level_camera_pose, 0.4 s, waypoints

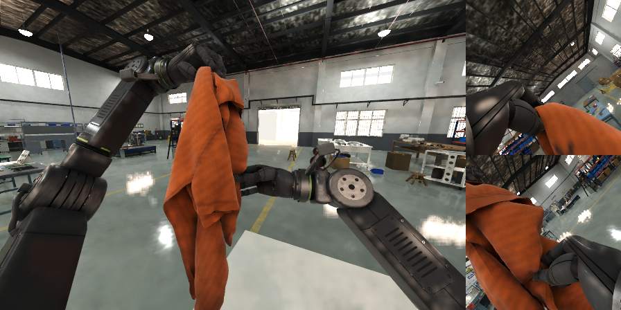R 3 100 295, -93 0 -37, -37 0 93, 0, tips 14 35 105, 19 45 106, 4 44 106, -10 38 102, -23 40 92. L -29 -96 326, 77 57 -28, -54 82 19, 0, tips 14 -32 105, 19 -44 106, 4 -42 106, -10 -38 103, -24 -40 92. Base. Head 28 10. Camera 1593, 0 18 98, 100 0 0
R501525324407500463463500593000t500500500i500500500m500500500r500500500l500500500 L493476331577557472446582519000t500500500i500500500m500500500r500500500l500500500 B500500500 E500500

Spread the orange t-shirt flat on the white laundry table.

R501519324t505541474i496476487m500487492r500501500 L493470331t505461476i496525487m500513494r500499500
